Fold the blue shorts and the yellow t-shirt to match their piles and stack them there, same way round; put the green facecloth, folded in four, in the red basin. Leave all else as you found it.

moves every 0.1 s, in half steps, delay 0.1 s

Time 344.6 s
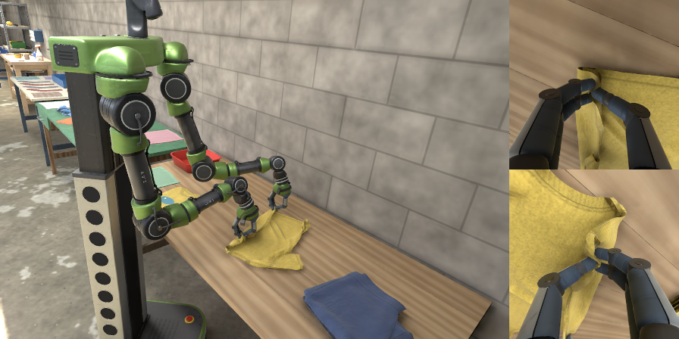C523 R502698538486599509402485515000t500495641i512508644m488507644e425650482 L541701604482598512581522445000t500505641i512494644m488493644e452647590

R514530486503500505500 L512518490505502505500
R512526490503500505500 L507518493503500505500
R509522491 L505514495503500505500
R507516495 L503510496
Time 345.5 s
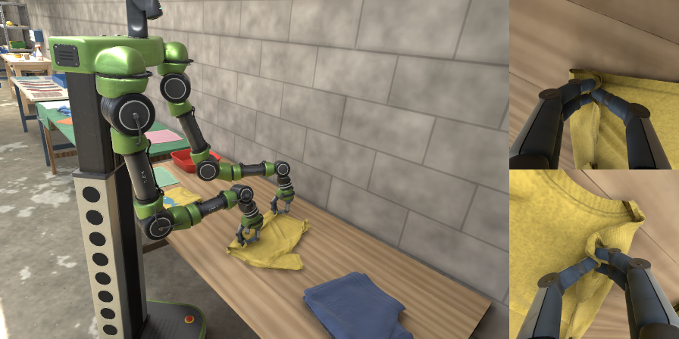C523 R505705536483598511403482515000t500495641i512508644m488507644e427650482 L543706603477596515579527446000t500505641i512494644m488493644e457645589

hold
R494498499500502500500 L500498498
R490498498500506500500 L505498497
R484498500498508500500 L507496495
R480496499496512499500 L509496495
R478496499496512499500 L511496494
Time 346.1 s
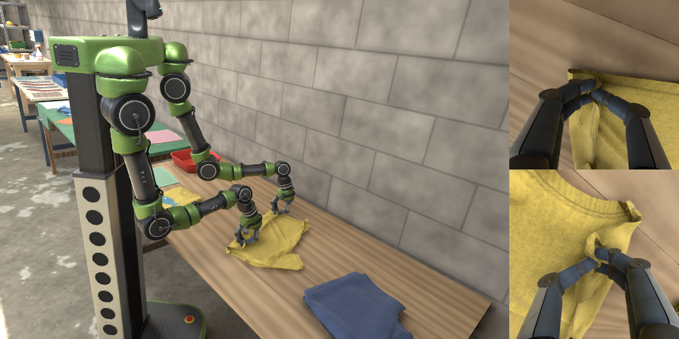C523 R504705536483598511403482518000t500495641i512508644m488507644e426650482 L544706602477596515579527446000t500505641i512494644m488493644e457645589

R478496499496514499500 L511496494
R480498497496512499500 L511496494
R482498497498510500500 L509496495502498500500
hold
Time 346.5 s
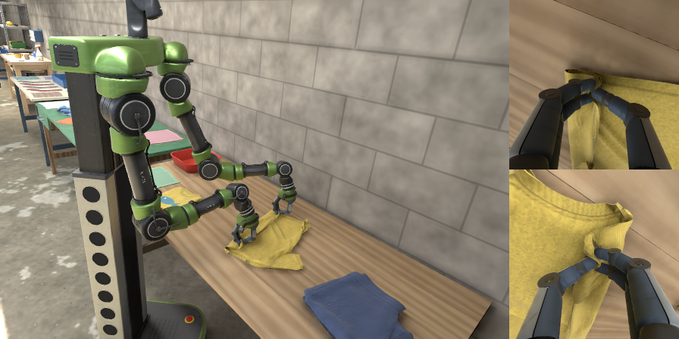C523 R501704536485598510405483525000t500495641i512508644m488507644e424650481 L546705602477596515579527446000t500505641i512494644m488493644e459644589

R492498499500504500500
L500498498500500500500
hold
hold
hold
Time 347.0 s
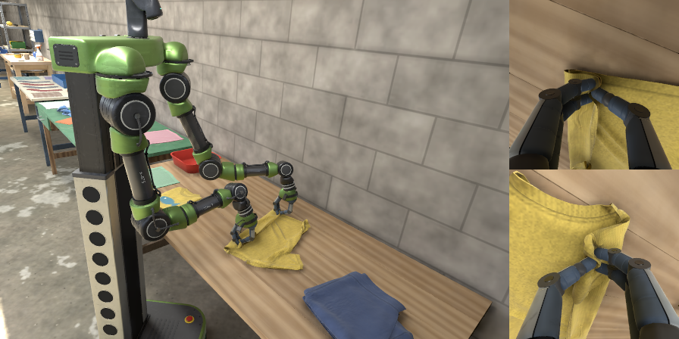C523 R500704536485598510405483527000t500495641i512508644m488507644e424650481 L547705601477596516580528446000t500505641i512494644m488493644e460644589

hold
Rt500511494i500488495m500490495 Lt500488494i500510495m500510495
Rt500498501i500499500m500501500 Lt500501501i500499500m500499500
Rt500489504i500507502m500508502 Lt500511504i500492502m500492502
Rt500488505i500508502m500509503 Lt500513505i500490503m500491503
Rt500488505i500508502m500509503 Lt500512504m500491503
Rt500492502i500507501m500507501 Lt500507501i500494501m500494501
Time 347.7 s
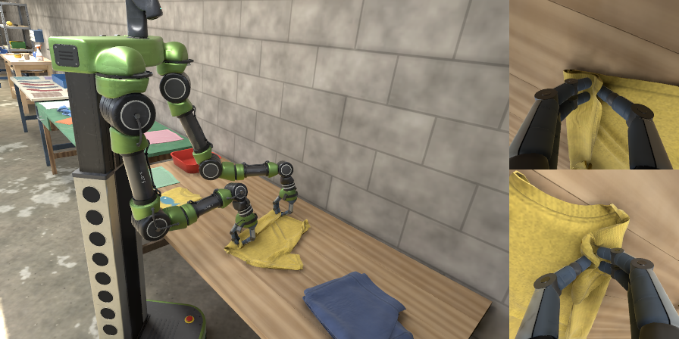C523 R500704536485598510405482527011t500485645i512514646m488514646e424650481 L547705601477596516580528446011t500515645i512486646m488486646e460644589

R500498498498500498500t500496500i500504500m500504500 L498496498t500504500i500496500m500496500
R502496498t500498499i500503500 L501494496i500497500
R503494496t500497499i500504500m500504500 L503492496498500498500t500504500i500495500m500495500
R505492497499500496500t500496500 L505492495m500496500
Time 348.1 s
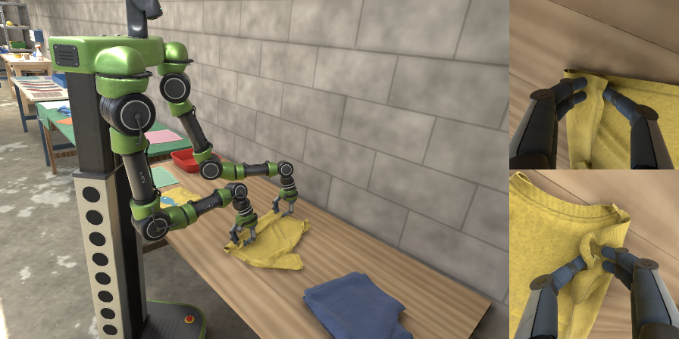C523 R500704536485598510405483527022t500480646i512519647m488519647e424650481 L547705601477596516580528446021t500520646i512482647m488482647e460644589

R507490495t500495500i500505500m500505500 L505490493497500495500t500505500i500495500m500494500
R509488493497500493500 L507488493m500496500
R511480492497500493500 L509480491497500493500
R516470490495500491500 L512472490495500493500
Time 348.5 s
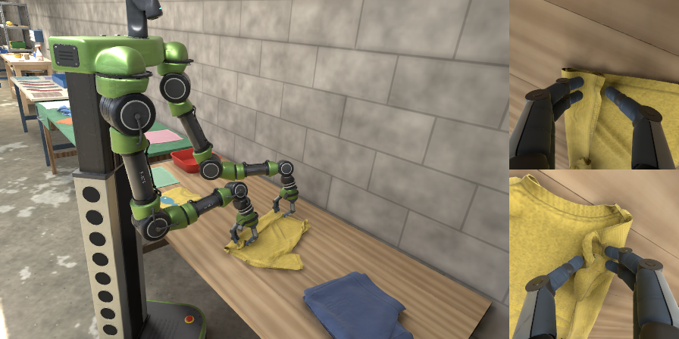C523 R501703535488599509405486527031t500475645i512524647m488524647e424650481 L548704600479597514580525446031t500525646i512477647m488476647e460644589

R520462489493500491500 L514466486493500491500i500499500
R526456486493500491500 L519462485493500491500
R533458481491500491500 L521462481492500489500
R542460478494500489500 L525462480492500487500
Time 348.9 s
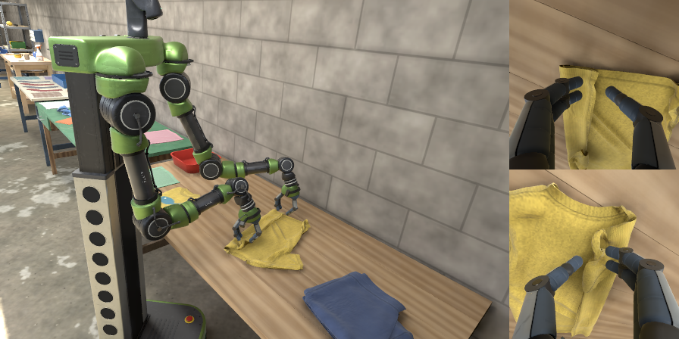C523 R505697533492600506404491528033t500475645i512524647m488524647e425650482 L551699599483598511581520445033t500525646i512476647m488475647e460644589

R555460472494498489500 L530462474490500486500
R568462464494496489500 L535464469490500484500
R582464456494494489500 L540464462490500484500
R593466452493494491500 L543468458490500484500
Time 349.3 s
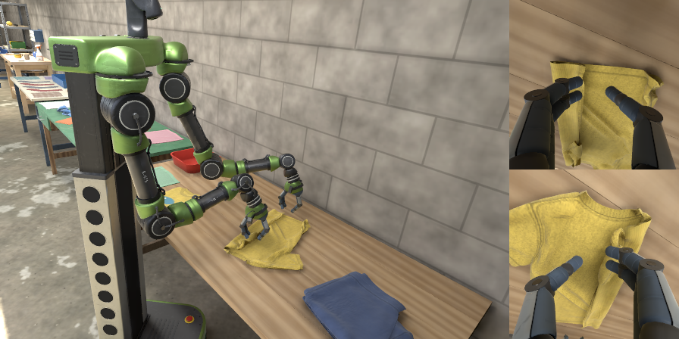C523 R512692530497600503404496527033t500475645i512524647m488524647e428650483 L555694595489599507582513444033t500525646i512475647m488475647e461643589

R599468449493494491500 L545470456490500484500
R599474447493494493500 L545476458490500486500
R593482450495492493500 L543482460
R586488453497492495500 L540488462
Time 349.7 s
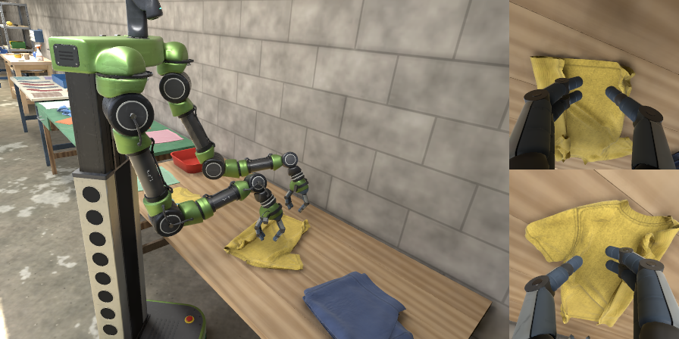C523 R529687522502600499403502523033t500474645i512524647m488524647e435648485 L563690588498600501583502444033t500525646i512475647m488475647e464642588

R579494458 L538492465
R575498459500494498500 L534496467498500498500
R571502462500494500500 L533498471
R568506464502492500500 L529500472
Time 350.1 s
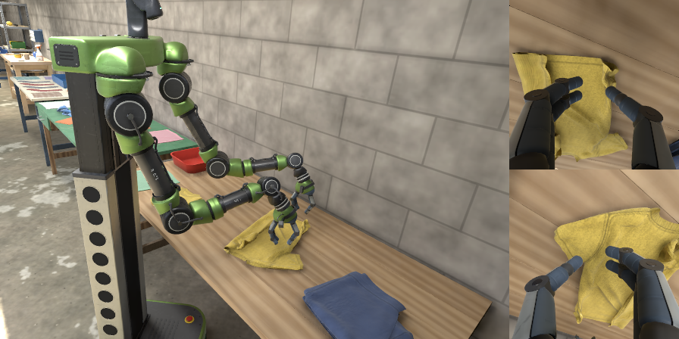C523 R542686515503600498402503520033t500474645i512524647m488524647e443646486 L570689583500600500583500444033t500525646i512475647m488475647e468640587

R564510465502492502500 L528502474
R560512467504492503500 L526502476
R549514471 L521504479
R536512477502496502500 L517502484
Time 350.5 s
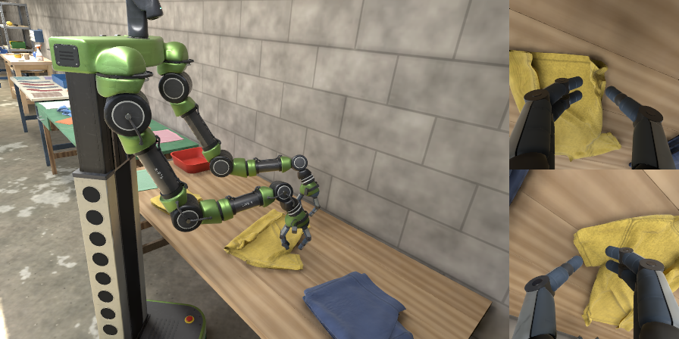C523 R552688510501600499401501516033t500474645i512524647m488524647e451643486 L574689579500600500583500444033t500525646i512475647m488475647e473638586

R522508487
hold
L500498498
hold
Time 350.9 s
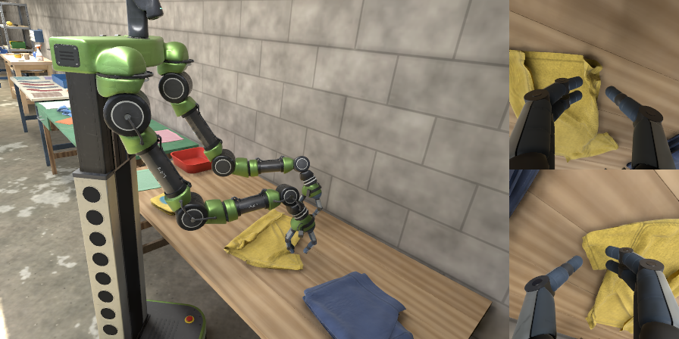C523 R556690508500600500401500514033t500474645i512524647m488524647e455641486 L576690578500600500583500444033t500525646i512475647m488475647e475636585

R498498498
hold
R498500498 L496500499t500499500i500501500m500501500
R502512498502498502500 L496510497502500500500m500502500
R504524499502496502500 L496524497504500503500
R509540497501494504500 L499540496505500505500i500501500
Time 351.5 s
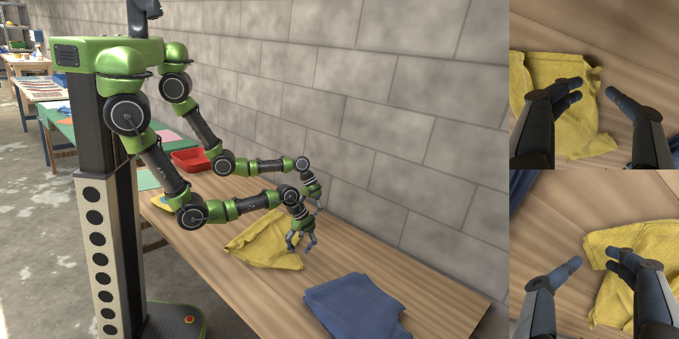C523 R556690508500600500401500514033t500474645i512524647m488524647e455641486 L576690578500600500583500444032t500525646i512476647m488476647e475636585

R512552498501492506500 L501550496505500507500
R515562496501490508500 L501558494505500507500
R515564496503490509500 L499560494505502507500
R513558496501492506500 L499554494505502505500
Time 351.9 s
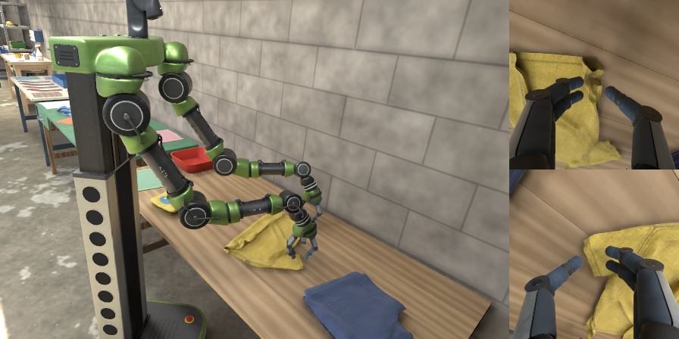C523 R558697508497600500401497510033t500474645i512524647m488524647e458639486 L576697577497600502583504444030t500525646i512477647m488477647e477635585

R510548498501494504500 L499546496505500505500
R506530499502496502500 L496530497
R502516498
L496504499500500500500
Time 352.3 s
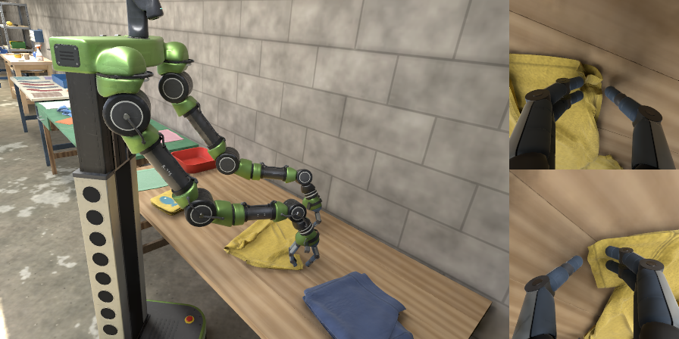C523 R560706508493600501400493506033t500474645i512524647m488524647e463637487 L576705577494600505582508444030t500524646i512477647m488477647e480633584

hold
hold
hold
hold
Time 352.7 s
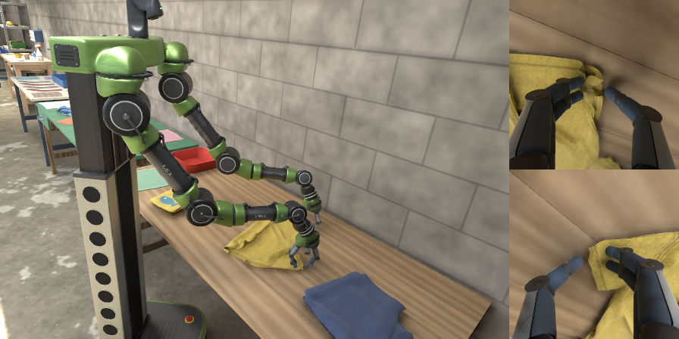C523 R560707508493600501400493506033t500474645i512524647m488524647e463637486 L576706577493600505582508444030t500524646i512477647m488477647e480633584

R498502500 L498502500
R496506499 L498504500
R496508499 L498506500
R496508499 L498508500
R496510499 L496508499
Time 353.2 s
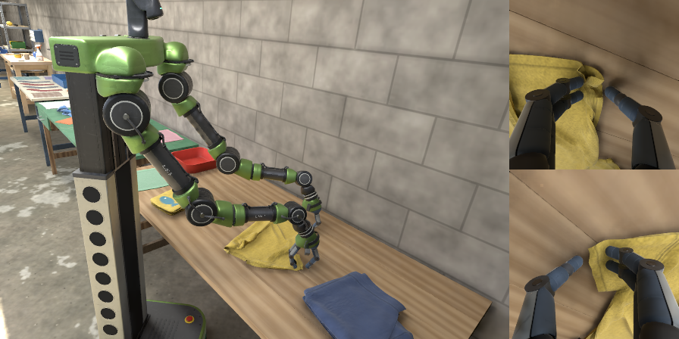C523 R560707508494600501400493506032t500475645i512524647m488524647e463637487 L576707577494600505582508444030t500524646i512477647m488477647e480633584

R496512499 L496510499
L496508499
R496508499t500500501
Ri500499500
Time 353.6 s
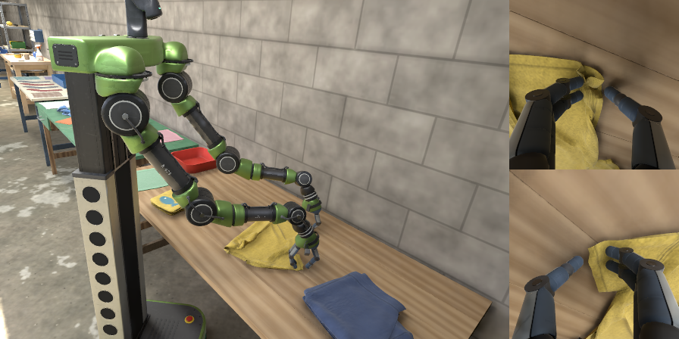C523 R560707508494600501400494506032t500475645i512525647m488524647e463636487 L576707577494600505582507444029t500524645i512477647m488477647e480633584

Rt500499501m500499500 Lt500499500m500501500
Rt500503499i500496499m500496499 Lt500496499i500503499m500504499
Rt500508498i500492498m500492498 Lt500492498i500506498m500507498
R494506499t500515495i500487496m500487496 Lt500486496i500511497m500511497
Rt500520492i500484495m500484495 Lt500482493i500515496m500515495
Rt500511496i500491497m500491497 Lt500491497i500509498m500509498
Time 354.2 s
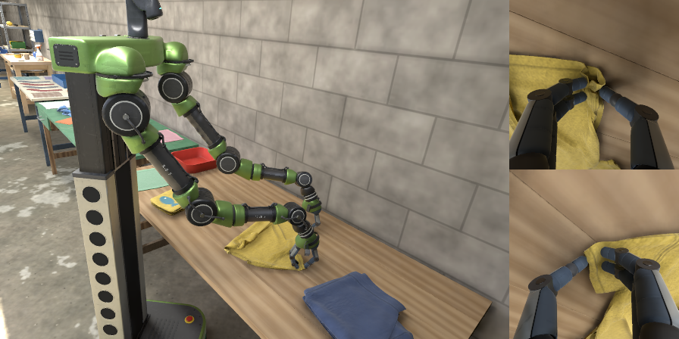C523 R560708508494600501400494506012t500486642i512515644m488515644e463636487 L576708577494600505582508444012t500514643i512484644m488485645e480633584

R498502500t500502501i500497501m500497501 L496504499t500498500i500504500m500504500
R498504500t500495504i500502502m500502502 Lt500503503i500499502m500499502
R498506500t500494504i500503503m500503503 L496504499t500504503i500498502m500498502
Lt500504502
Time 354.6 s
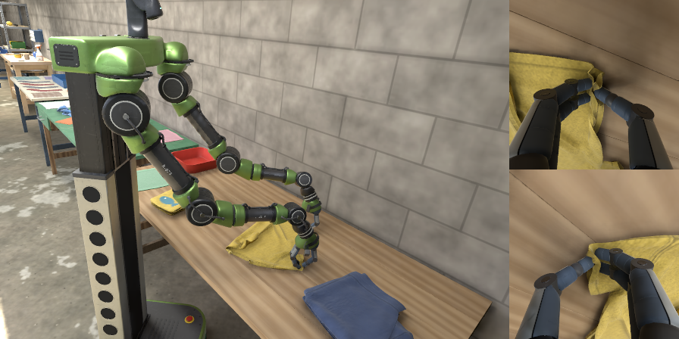C523 R560708508494600501400493506002t500490642i512510643m488509643e463636487 L576708577494600505582508444003t500510642i512489644m488490644e480633584

Rt500496502i500503502m500503502 L496508499t500503502i500497502
Rt500496502i500504502 Lm500498501
Rm500504502 Lt500503502i500497502m500497502
Rt500496502
Rt500495502i500504502 L496508499
Rt500494502i500505502m500505502 Lt500505502i500496502m500496501
Rt500492502i500507502m500507502 Lt500507502i500494502m500494501
Rt500491502i500508502m500509502 Lt500508502i500493502m500493501
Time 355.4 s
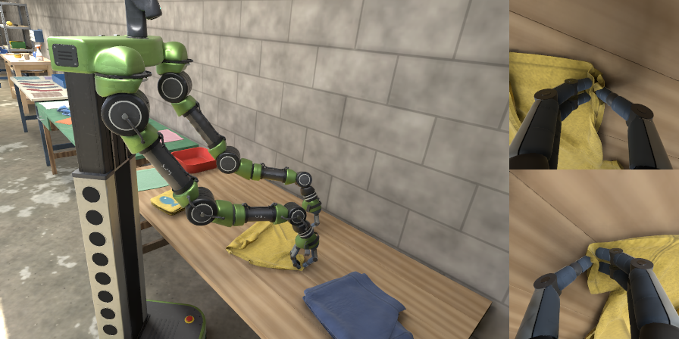C523 R560708508494600501400494506005t500488643i512511644m488510644e464636487 L576708577494600505582508444005t500511644i512488645m488489645e481632584

Rt500491503i500508502 Lt500509502i500493502m500493501
R496508497t500491503i500508502m500508502 L496508499t500509502i500493502m500494501
Rt500493503i500506502m500505502 Li500495502m500497501
R496508497t500493503m500504502 L496508499m500498501
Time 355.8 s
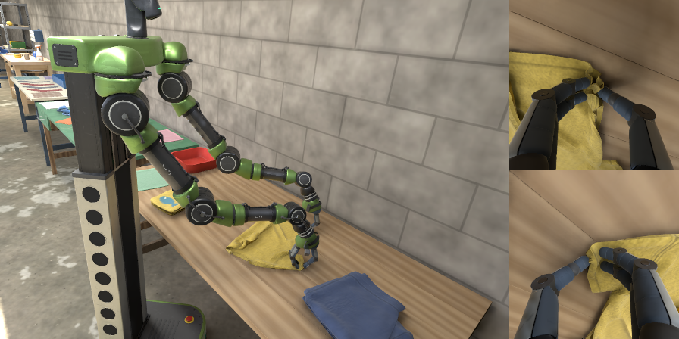C523 R560708508494600501400494506014t500485644i512516645m488517646e464636487 L576708577494600505582508444014t500515644i512485645m488483646e481632584

Rt500498501i500500501m500500501 Lt500505502
Rt500503499i500496499m500496499 L496508499t500499500i500501500m500502499
Rt500507498i500493498m500493498 Lt500494498i500505498m500506498
Rt500513495i500489496m500489496 Lt500488495i500510496m500511496
R494506499t500512495i500490496m500490496 Lt500483492i500514495m500514495
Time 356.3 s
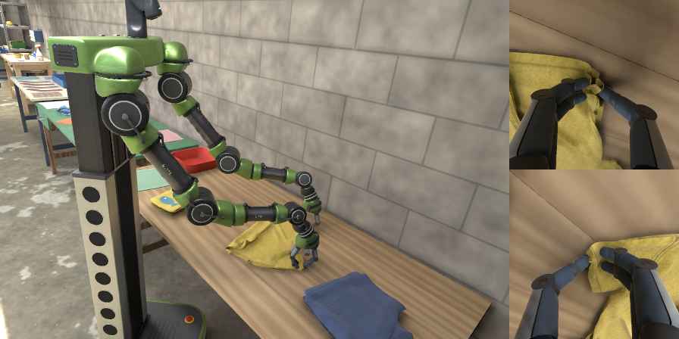C523 R560708508494600501400494506012t500486643i512515645m488515645e464636487 L576708577494600505582508444014t500515644i512485645m488483646e481632584

R496504499t500507497i500493498m500494498 L496504499t500487495
Rt500502500i500497500m500497500 Li500508498
R498504500t500501501i500499501m500498501 L496504499
R498506500 Li500508498m500508498
Rt500500501m500499501 L496506499t500493497i500507498m500507498
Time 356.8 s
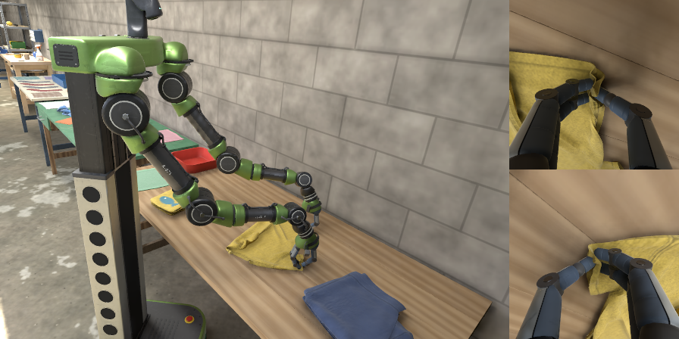C523 R560708508493600501400493506000t500494642i512508643m488509644e464636487 L576708577494600505582508444000t500507641i512491643m488489644e481632584

Rt500499501i500501501m500500501 Lt500495498i500505499m500506499
Rt500497502i500502502m500501502 L496508499t500496499i500504500m500504499
Lt500495498i500505499m500505498
Rt500498501m500501501 Lt500492497i500507498m500507498
R496508499t500500501i500500501m500500501 L496508499t500489495i500509497m500509497
Rt500504498i500497499m500497499 Lt500484492i500513495m500513495
Rt500508496i500493498m500493498 L496506499t500482490i500515494m500515493
Rt500514493i500489496m500488496 Lt500481489i500516493m500517493
Rt500516491i500487495m500486494 Lt500480488m500517492
Rt500520488i500485493m500483492
R498506498t500520488i500484493m500483492 Li500517492
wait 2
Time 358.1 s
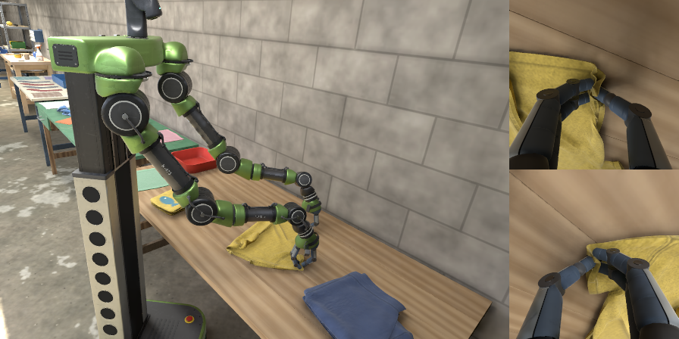C523 R560708508493600501400493506000t500494642i512506644m488507644e464636487 L576708577494600505582508444000t500507642i512491644m488490644e481632584

Ri500485492
R496506499
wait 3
R496502499
R496496499 L498504500
R494486501 L498500500498500498500
R492476501500502498500 L498496500
R489464504499502496500t500520488 L496492501497500495500
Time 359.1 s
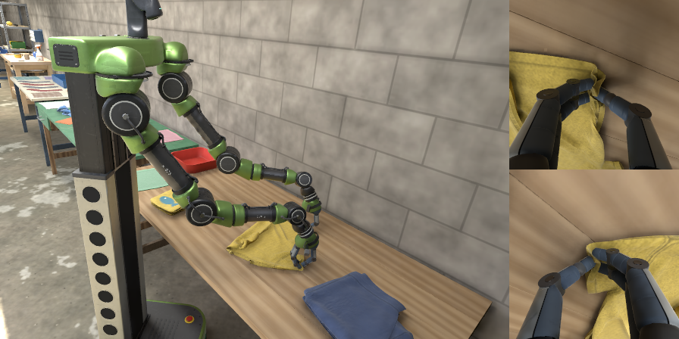C523 R560708508493600501400493506000t500494642i512506644m488507644e463637487 L576708577494600505582508444000t500507642i512491644m488490644e480633584

R485456506499504494500m500483492 L496488501495500495500
R480450511499504494500 L496482501495500493500
R476446512499506494500 L498480502493500493500
R471446518497506491500 L496480501493500493500
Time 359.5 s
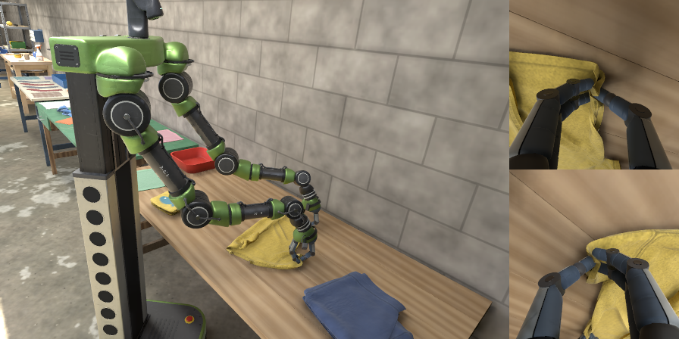C523 R558701509496600501400496508000t500494642i512506644m488507644e459639486 L576706577497600502583504444000t500507642i512491644m488491644e478634584

R465448519497506491500 L496482501493500491500
R458448526496506489500 L493482503493500491500
R449450530494508489500 L491484507493500491500
R442450537492510489500 L486484510493500491500
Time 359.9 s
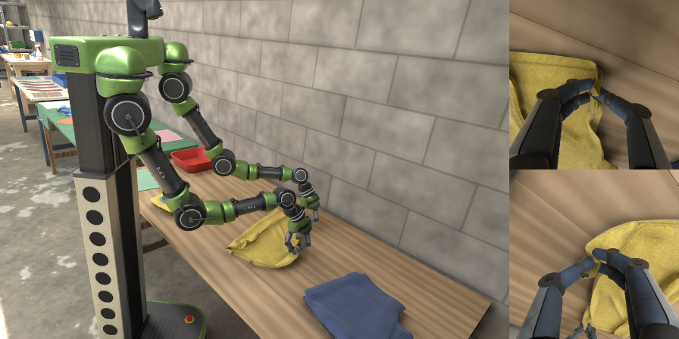C523 R553693512501600499401501511000t500494642i512506644m488507644e453642487 L576704578501600499583499444000t500507642i512491644m488491644e475636585

R435454540492510487500 L484484514494500489500
R428458545492510487500 L481486515494500489500
R426464547490510486500 L479488515492500489500
R426472547490510486500 L479492517494500489500
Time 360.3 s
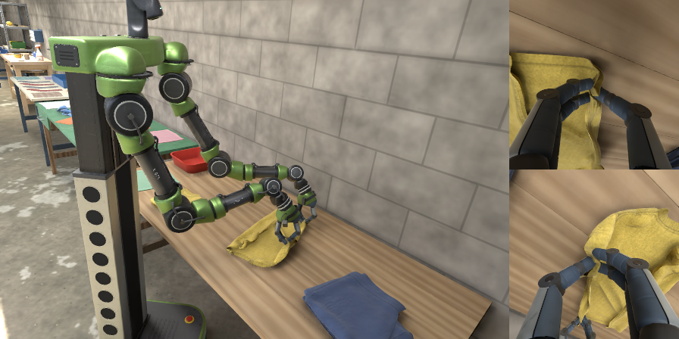C523 R543686518508600495402509516000t500494642i512506644m488507644e445645488 L574702580506600495582492444000t500507642i512491644m488491644e470639586

R428482545492510487500 L481494515492500489500
R430494544492508487500 L481498515494500489500
R430504544494508487500 L481500515494500489500
R430514544494508489500 L481502515493500491500
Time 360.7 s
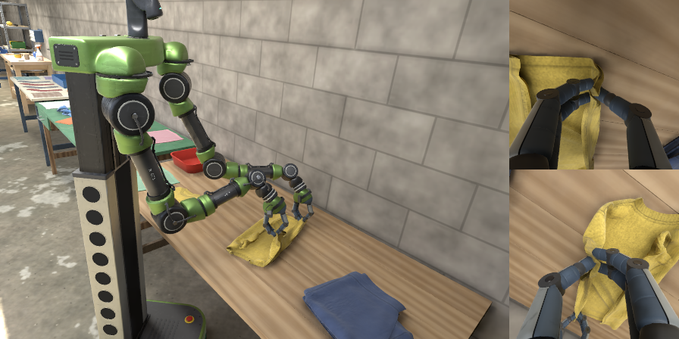C523 R534683525514598490403516520000t500494642i512506644m488507644e437647488 L572701582512599492582486444000t500507642i512491644m488491644e465642588

R430520544494508489500 L481502515493500491500
R433526542494506489500 L481504515493500491500
R435530540494506487500 L481504515494500489500
R440534537494506487500 L482506513494500489500
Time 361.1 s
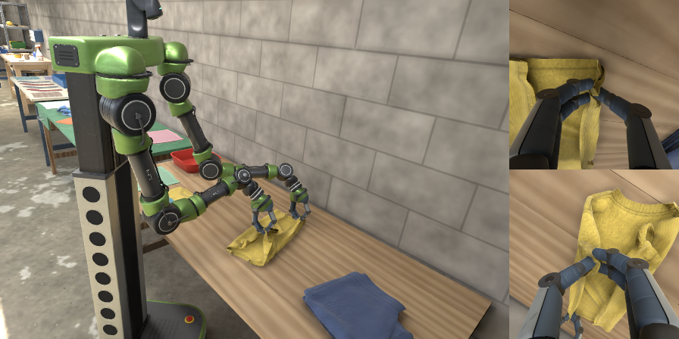C523 R523687532521597485406524523000t500494642i512506644m488507644e431648488 L569702585517598488581479445000t500507642i512491644m488491644e460644589

R444536534494506487500 L482506511494500489500
R449540530494504489500 L484508512493500491500
R453542527496504489500 L484512510493500491500
R460544522496504489500 L489512508493500491500
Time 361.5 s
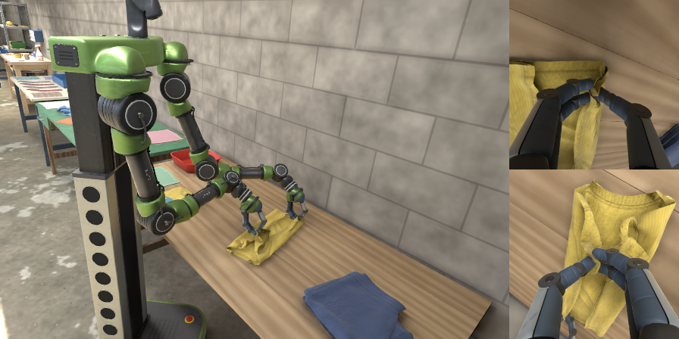C523 R514692538527594481408531525000t500494642i512506644m488507644e427649487 L567703587522596485580473446000t500507642i512491644m488491644e456645589

R467542519495504491500 L489512508
R474538514495504491500 L491510507495500493500
R478534511497502493500 L491510505
R483526507497502493500 L493508503497500495500
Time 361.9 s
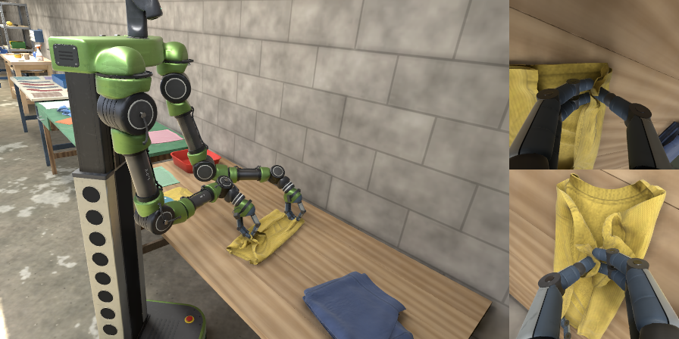C523 R510699541531592478411536526000t500494642i512506644m488507644e425649488 L565705588526595482578468447000t500507642i512491644m488491644e453646590

R487520506
R491514503 L496502499
R496506501 L496500499500500498500
hold
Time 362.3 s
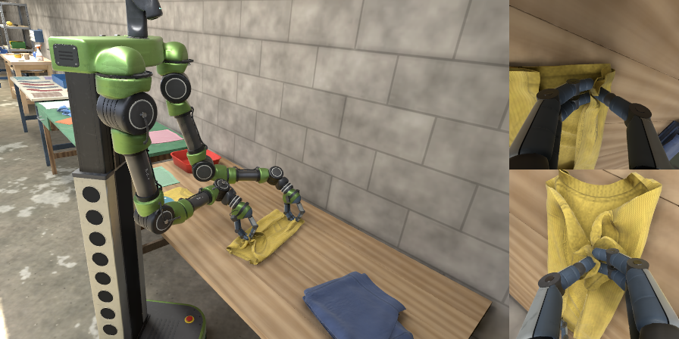C523 R508702542533591477412539526000t500494642i512506644m488507644e425649488 L565706588527594481578466447000t500507642i512491644m488491644e452647590

hold
hold
R496500499500500498500i500485493 L498498500t500480489i500517493
Rt500513493i500491496m500489496 Lt500487494i500511496m500510496
R494498501t500499500i500503501m500501500 L495498503t500501500i500499500m500499500
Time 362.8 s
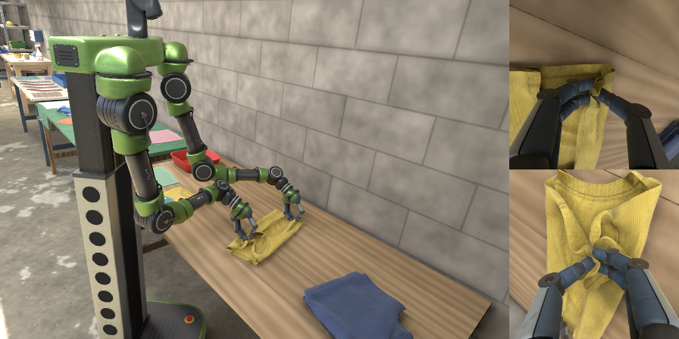C523 R508702542533591477412539526000t500494642i512506644m488507644e425649489 L565706588528594481578466447000t500507642i512491644m488491644e452647590

R493498505t500490503i500509503m500508502 L493496505t500510503i500492502m500492502
R491496507t500484503i500515503m500514502 L489494506t500517503i500486502m500487502
R491496509t500488503i500510502m500510502 L487494506t500513503i500490502m500491502
R489496508t500489501i500511501m500510501 L487494506t500511501i500490501m500490501
